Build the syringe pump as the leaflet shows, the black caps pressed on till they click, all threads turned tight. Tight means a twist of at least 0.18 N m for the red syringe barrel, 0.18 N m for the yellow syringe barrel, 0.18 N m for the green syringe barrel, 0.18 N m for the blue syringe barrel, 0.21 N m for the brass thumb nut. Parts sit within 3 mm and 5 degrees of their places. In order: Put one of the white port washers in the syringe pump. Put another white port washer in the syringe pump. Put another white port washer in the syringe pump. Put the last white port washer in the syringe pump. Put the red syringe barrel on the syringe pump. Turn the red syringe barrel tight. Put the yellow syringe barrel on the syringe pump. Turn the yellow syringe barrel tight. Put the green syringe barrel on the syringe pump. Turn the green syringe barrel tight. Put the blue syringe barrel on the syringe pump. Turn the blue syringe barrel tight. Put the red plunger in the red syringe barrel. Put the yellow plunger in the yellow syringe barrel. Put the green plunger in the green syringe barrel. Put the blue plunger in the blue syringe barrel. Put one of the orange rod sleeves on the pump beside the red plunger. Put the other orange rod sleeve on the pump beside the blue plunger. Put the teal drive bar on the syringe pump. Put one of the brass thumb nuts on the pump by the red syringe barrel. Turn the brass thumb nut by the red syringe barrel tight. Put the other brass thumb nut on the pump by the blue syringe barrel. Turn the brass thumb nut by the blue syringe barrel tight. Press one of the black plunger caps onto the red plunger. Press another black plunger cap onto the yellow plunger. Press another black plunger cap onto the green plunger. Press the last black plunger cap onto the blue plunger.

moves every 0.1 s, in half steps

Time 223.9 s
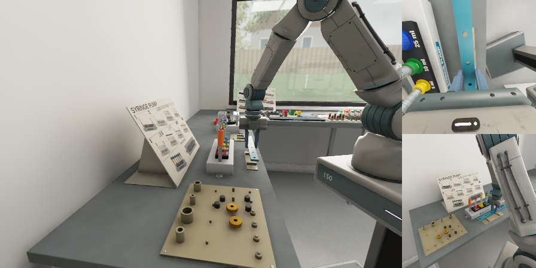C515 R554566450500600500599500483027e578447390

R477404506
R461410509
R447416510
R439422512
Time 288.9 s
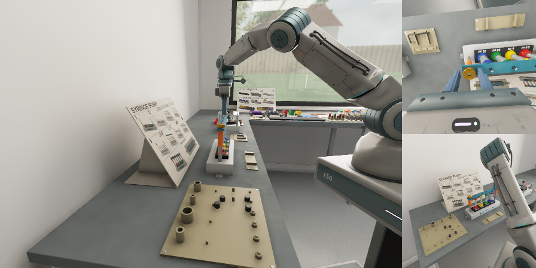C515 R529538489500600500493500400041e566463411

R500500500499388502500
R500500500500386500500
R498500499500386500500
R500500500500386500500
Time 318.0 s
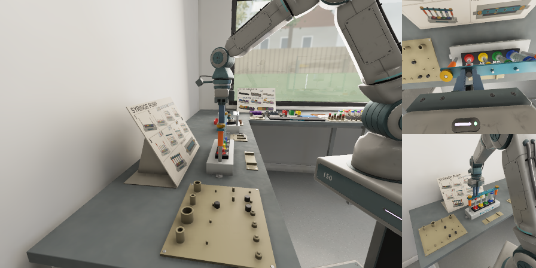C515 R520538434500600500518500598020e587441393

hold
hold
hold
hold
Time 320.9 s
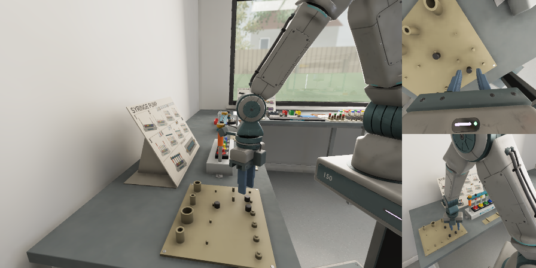C515 R531574374500600500567500575034e583444367

R500532500
R500538500
R500530500
R501518498
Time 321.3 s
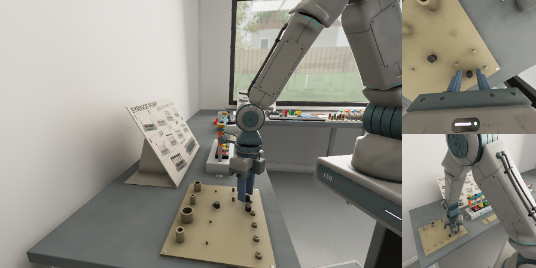C515 R531580374500600500567500575034e579448367

hold
hold
R500498500500500500466
hold
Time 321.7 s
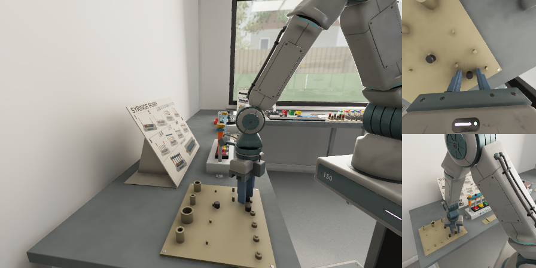C515 R531581374500600500567500575029e578448367

hold
hold
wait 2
R499488502
R499472502
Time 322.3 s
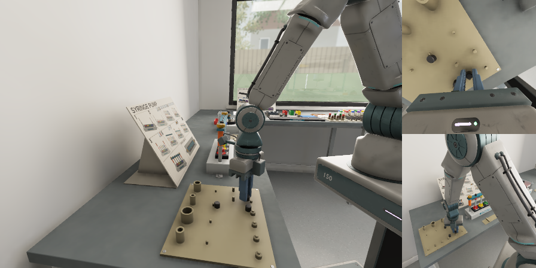C515 R531580374500600500567500575015e578448367

R500446509
R499426518500496500500
R496414537500492500500
R494412553500488500500
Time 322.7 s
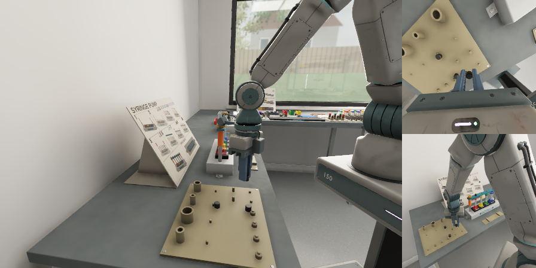C515 R530567377500600500565500576015e588441370

R491416568500486500500
R490422574500484500500
R490424574498484499500
R489424576500484500500
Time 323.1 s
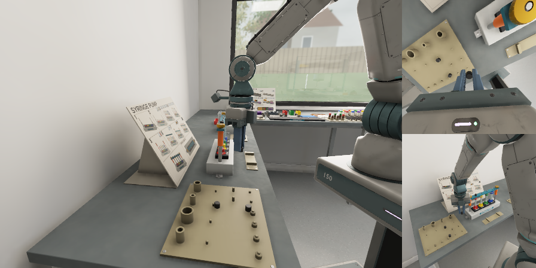C515 R528548394500600499555501584015e596436377

R490424577500484500500
R490426577500484500500
R488430580500484500500
R488438585500482500500
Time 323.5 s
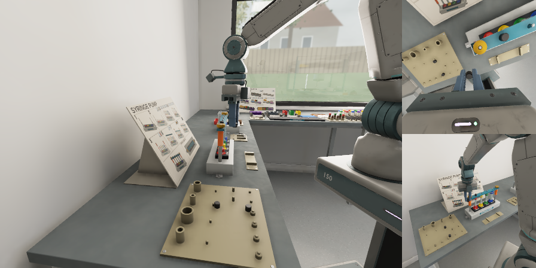C515 R526535408499600500546501589015e600434383

R486454593501480498500
R487472600500478500500
R484488605500478500500
R486496606500478500500
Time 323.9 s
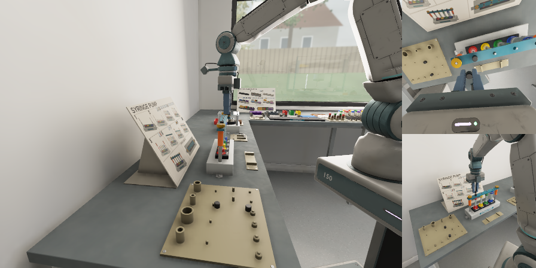C515 R523528431500600499530501595015e596437389

R487506600500478500500
R488516589502480501500
R492522566502486501500
R494520540502492501500
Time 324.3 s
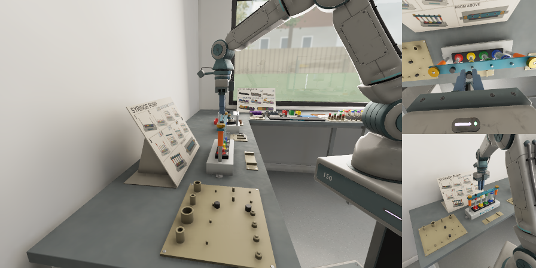C515 R521531447500600500518500598015e588441397

R497512519
hold
R500502500
hold
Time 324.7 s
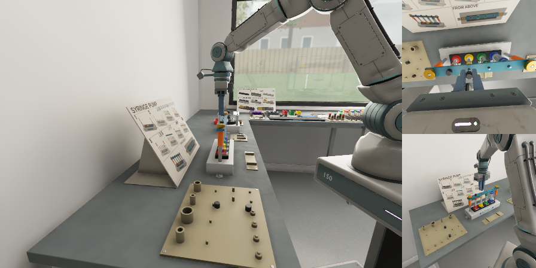C515 R521532449500600500518500598015e587442398

hold
R501508498
R503516499
R503520499
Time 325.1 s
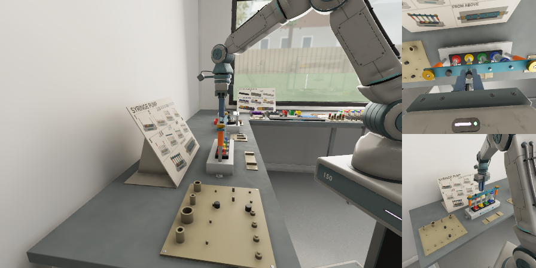C515 R521534448500600500518500598015e586443398

R500518500
R500516500
R500514500
R500512500
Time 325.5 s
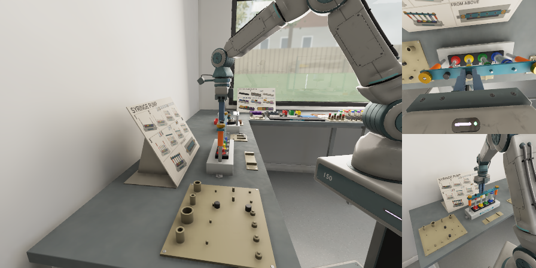C515 R521537448500600500518500598015e585443398

R500512500
R500508500
hold
hold
R500510500
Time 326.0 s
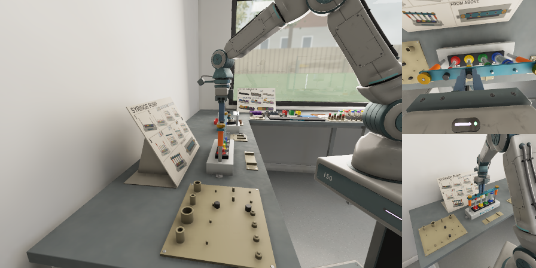C515 R521538448500600500518500598015e585444399

R500516500
R500522500
R500524500
hold
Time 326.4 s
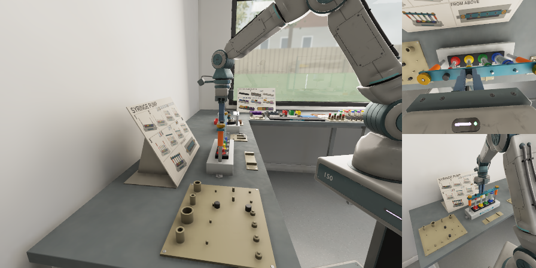C515 R521538448499600501518500598015e585444399

R500524500
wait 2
R501516498
R500508500
R500502500
